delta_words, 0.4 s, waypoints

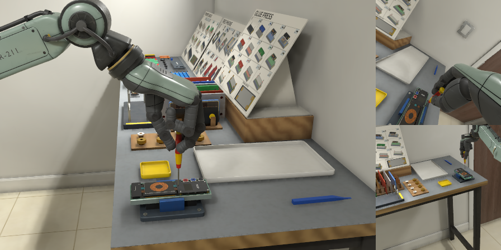R -20 277 652, 7 100 5, 100 -7 5, 1, tips 22 45 148, 31 67 151, 8 63 149, -14 51 69. Base. Camera 425, 0 35 94, 100 0 0

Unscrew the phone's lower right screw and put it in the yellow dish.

R right 1 away 3 tipnear 1 cw 27 close 1t501505499i498493498m500499500r500500501 B500500500
